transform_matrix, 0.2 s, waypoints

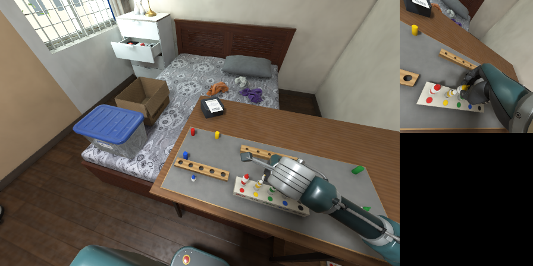R 430 -135 939, 0 -1 -100, 97 -25 0, 8, tips 15 35 124, 23 60 126, 6 57 125, -10 43 56, -22 42 51. Base. Camera 127 21 1447, 63 20 -75, 31 -95 0
matrix: 0.249 0.968 0.002 0.430 0.968 -0.249 -0.006 -0.135 -0.005 0.004 -1.000 0.939; gripper: 0.008; thumb: 0.015 0.035 0.124; index: 0.023 0.060 0.126; middle: 0.006 0.057 0.125; ring: -0.010 0.043 0.056; little: -0.022 0.042 0.051
base: 0.000 0.000 0.000

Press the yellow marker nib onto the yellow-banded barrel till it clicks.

matrix: 0.246 0.969 0.000 0.424 0.969 -0.246 0.000 -0.127 0.000 0.000 -1.000 0.940; gripper: 0.000; thumb: 0.014 0.045 0.121; index: 0.022 0.053 0.123; middle: 0.006 0.052 0.123; ring: -0.010 0.042 0.056; little: -0.021 0.042 0.051
base: 0.000 -0.001 0.000
